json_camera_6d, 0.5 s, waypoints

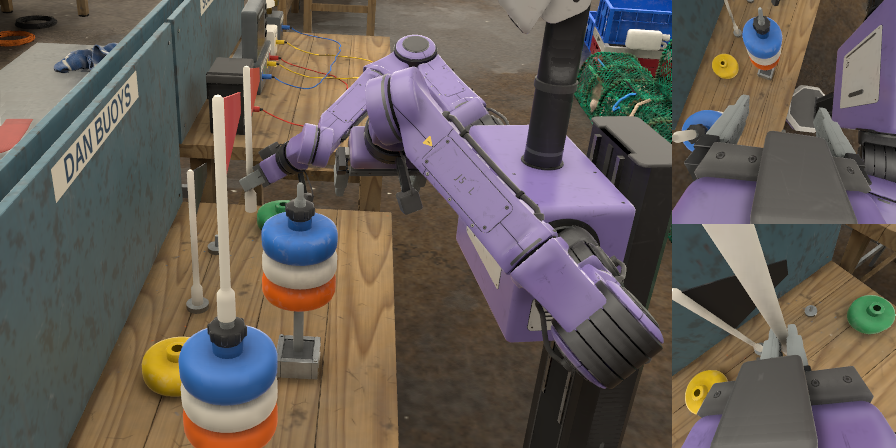R -184 -90 1692, -69 31 66, 54 -39 75, 13. L 58 -56 1099, -8 38 92, 100 -1 9, 94. Base. Camera 1027, 3 -87 -48
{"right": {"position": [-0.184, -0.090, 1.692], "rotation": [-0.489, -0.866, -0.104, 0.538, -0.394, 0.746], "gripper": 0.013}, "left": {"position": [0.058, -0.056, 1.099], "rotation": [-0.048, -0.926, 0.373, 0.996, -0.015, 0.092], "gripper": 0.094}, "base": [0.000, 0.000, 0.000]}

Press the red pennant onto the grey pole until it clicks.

{"right": {"position": [-0.122, -0.156, 1.497], "rotation": [-0.492, -0.864, -0.105, 0.540, -0.398, 0.742], "gripper": 0.001}, "left": {"position": [0.058, -0.056, 1.098], "rotation": [-0.048, -0.927, 0.373, 0.996, -0.014, 0.092], "gripper": 0.094}, "base": [0.000, 0.000, 0.000]}
